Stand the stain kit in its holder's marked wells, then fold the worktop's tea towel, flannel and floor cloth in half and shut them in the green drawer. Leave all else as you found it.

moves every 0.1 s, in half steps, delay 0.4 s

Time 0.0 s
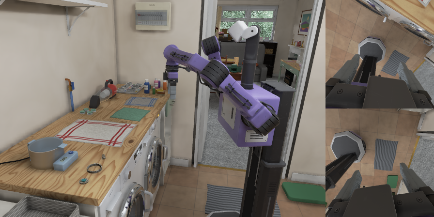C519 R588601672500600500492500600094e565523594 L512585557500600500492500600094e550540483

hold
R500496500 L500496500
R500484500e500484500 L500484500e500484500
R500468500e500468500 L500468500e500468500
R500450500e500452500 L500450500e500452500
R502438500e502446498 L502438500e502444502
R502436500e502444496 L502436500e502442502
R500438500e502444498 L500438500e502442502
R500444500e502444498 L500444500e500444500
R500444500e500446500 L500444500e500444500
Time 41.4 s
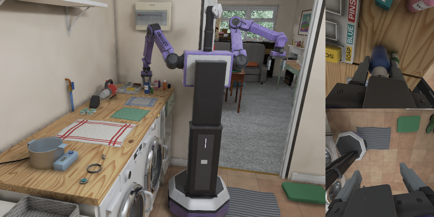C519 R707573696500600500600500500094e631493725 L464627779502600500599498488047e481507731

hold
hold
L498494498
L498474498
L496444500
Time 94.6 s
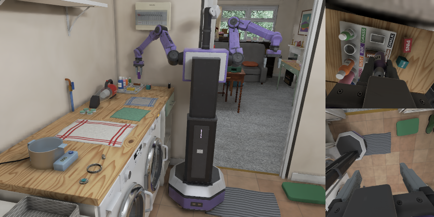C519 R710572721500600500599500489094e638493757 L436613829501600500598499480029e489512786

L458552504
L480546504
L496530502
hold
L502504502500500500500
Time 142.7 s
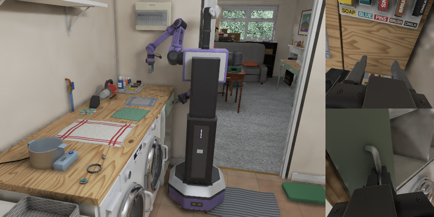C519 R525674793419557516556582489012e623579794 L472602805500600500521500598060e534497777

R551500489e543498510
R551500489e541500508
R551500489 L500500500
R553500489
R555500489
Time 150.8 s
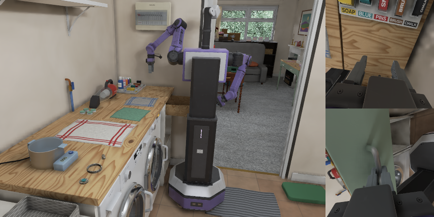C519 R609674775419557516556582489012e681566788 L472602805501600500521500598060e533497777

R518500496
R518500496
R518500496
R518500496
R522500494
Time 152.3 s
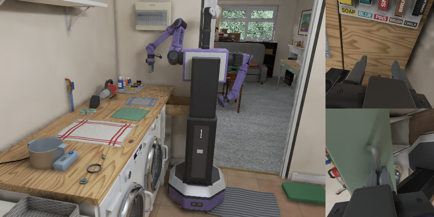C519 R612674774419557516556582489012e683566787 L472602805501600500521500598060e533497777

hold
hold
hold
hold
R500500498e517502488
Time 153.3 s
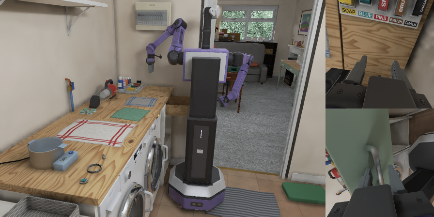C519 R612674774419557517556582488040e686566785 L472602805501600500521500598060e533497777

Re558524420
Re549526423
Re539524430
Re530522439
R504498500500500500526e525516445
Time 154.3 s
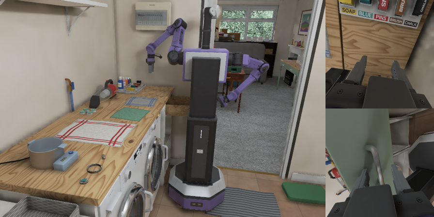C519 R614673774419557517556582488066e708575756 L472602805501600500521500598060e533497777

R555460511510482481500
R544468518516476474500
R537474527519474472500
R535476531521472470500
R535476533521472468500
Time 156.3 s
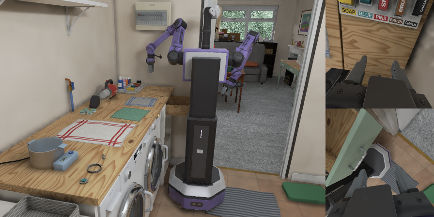C519 R643646792464593502570526567066e680515772 L472602805500600500521500598060e533497777

R511466525508460477500e409462495
R510464523508460479500e413466491
R513464525506460479500e420470486
R513464525506460479500e428474483
R512466523506460479500
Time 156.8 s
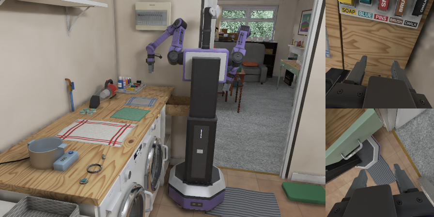C519 R646639796478598498553514584066e661505772 L472602805500600500521500598060e534497777

R510468521506464481500
R510470519504468483500
R508476515505476487500
R507482511503482490500
hold
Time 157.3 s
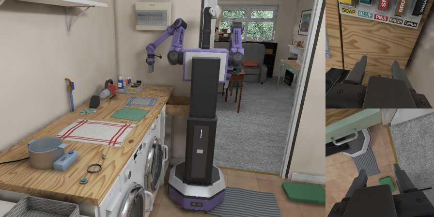C519 R648632801493600499528503596066e646500769 L472602805500600500521500598060e534497777

R502496504502494496500
hold
hold
hold
hold
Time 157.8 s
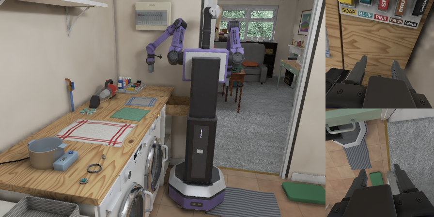C519 R649628804500600500516500599066e641498767 L472602805501600500521500598060e533497777

B497500500
B491500499
B484500498
B478500498
B472500498
B465500497
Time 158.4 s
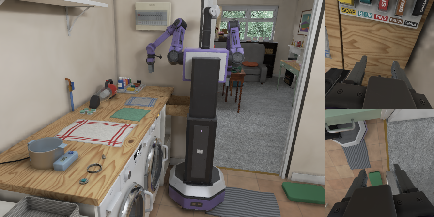C519 R649628803501600500515499599066e640498765 L472602805501600500521500598060e533497775

B459500495
B454500494
B450500494
B445500493
B440500491
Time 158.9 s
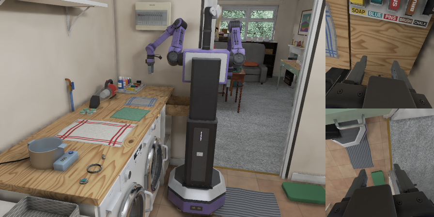C519 R649628785501600500517499599066e639498748 L472602790501600500522500597060e532497760

B436501490
B433501490
B431500491
B429500492
B427501489
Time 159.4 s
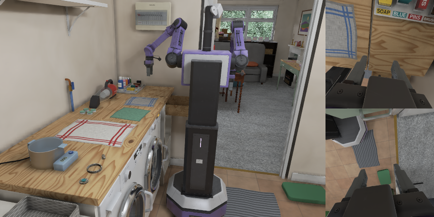C519 R647628757501600500519499598066e636498716 L470602766501600500525500597060e530497731

B426501488
B425501490
B425500491
B426501490
B428501490
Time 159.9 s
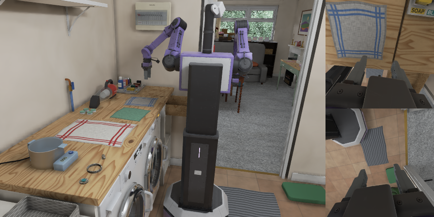C519 R644628717501600501523499597066e631498676 L467602732501600500529500596060e526497695

B430501490
B432500492
B435500491
B438500491
B442500491
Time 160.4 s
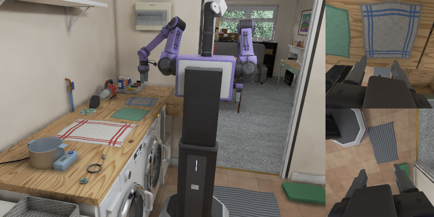C519 R639628675501600501527499596066e625498636 L463602697501600500532500595060e520497659

B446500492
B452500493
B457500493
B463500494
B468500495
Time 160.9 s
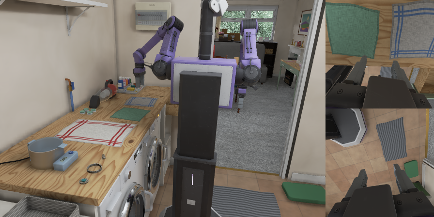C519 R633628640501600501529499596066e618498602 L458602667501600500535500594060e514497628

B474500496
B481500497
B488500498
B494500499
B498500502
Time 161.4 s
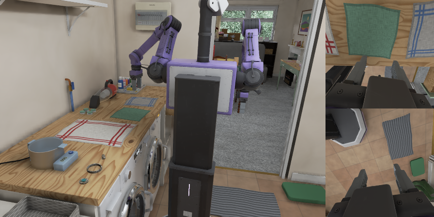C519 R629628619501600501531499595066e614498583 L455602649501600500537500593060e510497611

B500500507
B500500515
B500500522
B500500528
L498500498 B500500534
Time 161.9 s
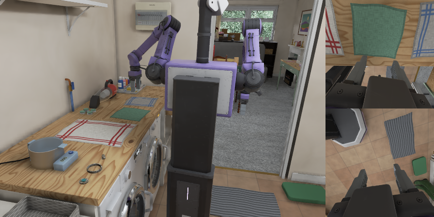C519 R628628614501600501532499595066e613498580 L454602645501600500537500593060e509497607

B500500540
R498500502 B500500545
L498500498 B500500551
B500500557
B500500562
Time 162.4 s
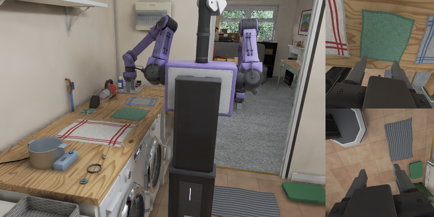C519 R621628622501600501522499598066e608498587 L444602636500600500528500596060e502497603

B500500566
B500500570
B500500573
L500500498 B500500577
B500500580
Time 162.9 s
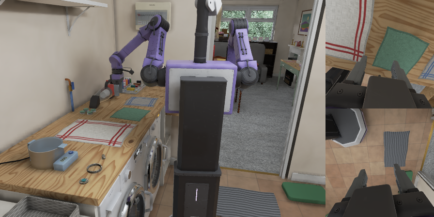C519 R602628636501600501502499600066e596498599 L426602613501600500508500600060e489497592

B500500583
B500500584
B500500586
B500500587
B500500587
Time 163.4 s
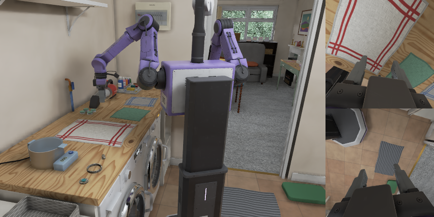C519 R569628649500600501471499596066e577498611 L409602573500600500476500597060e476497574

B500500587
B500500586
B500500585
B500500583
R500500500 B500500581
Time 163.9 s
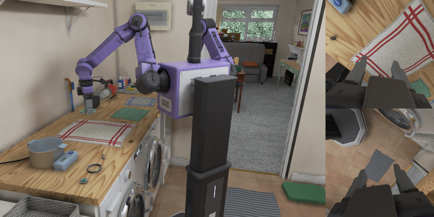C519 R533628651500600501442499582066e553498618 L405602528500600501447500585060e469497551

B500500578
B500500575
B500500571
B500500567
B500500563
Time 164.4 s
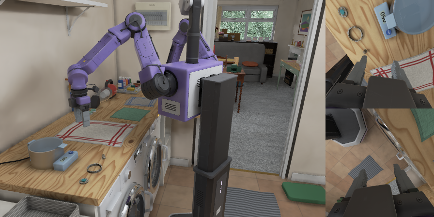C519 R503628644500600501422499562066e529498617 L414602490500600501426500567060e469497527

B500500558
B500500552
L500500502 B500500546
R502500502 B500500541
B500500535
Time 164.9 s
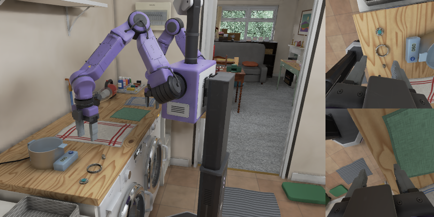C519 R478628630500600501409499541066e510498611 L431602459500600501411500546060e474497509

B500500529
L498498502 B500500522
B500500515
R502500502 B500500509
hold
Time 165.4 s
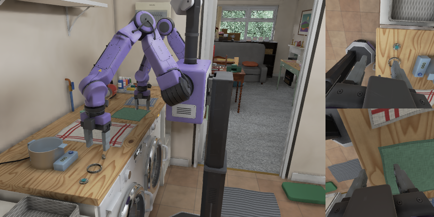C519 R465628619499600501403499526066e501498605 L444602442500600501405500532060e480497500

L500500502
hold
hold
hold
R492500497 L492504517500500500506
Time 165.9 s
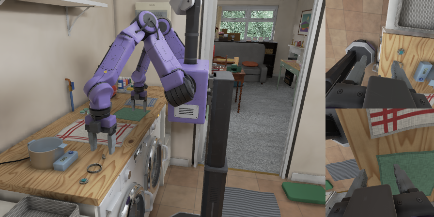C519 R462628615499600501402499522066e499498604 L448602439500600501404500528060e481497498

R481500496 L483508536
R469500493 L474514559500498500500
R459502490500498500500 L465518576
R453502489 L459520590500496500500e513502533
R448502487 L453522597e521494514
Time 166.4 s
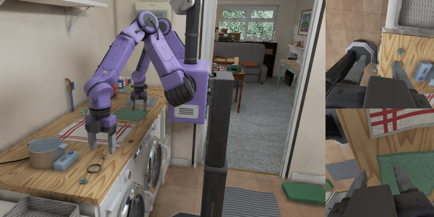C519 R461628615499600501403499522066e498498603 L447603442500600500404500528066e481497499

R446500485 L452524601e524486496
R446500485 L452524603500498502500e517488488
R444500483500498500500 L452524603502496502500e509492491
R444502485 L452522605e499496490
R444502485 L450522605e491502493
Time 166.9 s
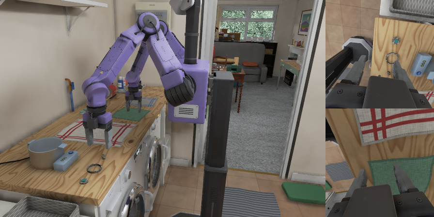C519 R452629613500600501402500521066e494502601 L439607459501600500403501526066e484498505

R446502485498498500500 L450522605502498500500e485504491
R446500485 L452524605500498500500e479510494
R446500485 L452524605500496500500e474514497
R444500485 L452524605e470518503
R444502485500498500500 L452524605502496502500e466522503
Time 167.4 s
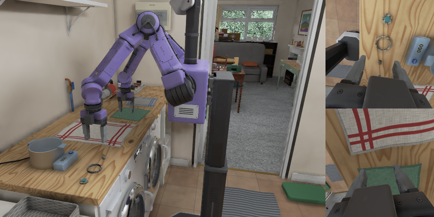C519 R440629610500600501402500520066e489506599 L429612481500600500403500524066e484497504

R444502485 L452524603e464526504
R446502485 L452524603e460530506
R446500485 L452524603500498500500e459536510
R446502485500498500500e477528512 L452524603500496500500e457540514
R444502487 L452524605e457546514
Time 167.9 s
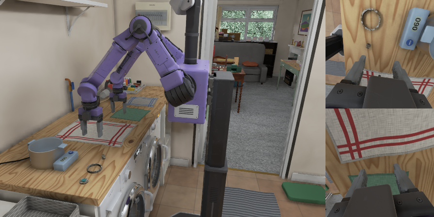C519 R427629606500600500402500519066e484511598 L418618505500600500402500522066e477502505

R444504487 L452524605e457550516
R449512489 L452524605502498502500e457554516
R457522488500498500500 L454526601502498502500e455560516
R469536491 L459540592502496502500e453568515
R481546494 L464556580e451578513
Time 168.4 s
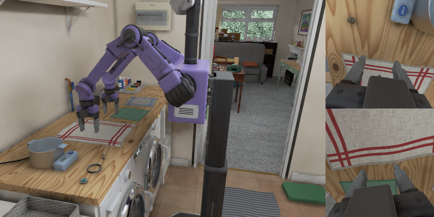C519 R417629604501600500402500519066e479518599 L409622525501600499402501520066e468511508

R492548497 L475572555e459574512
R496544498 L487576529e469564511
R498534500 L495568509e479548508
R502526500 L500552500
L500532498
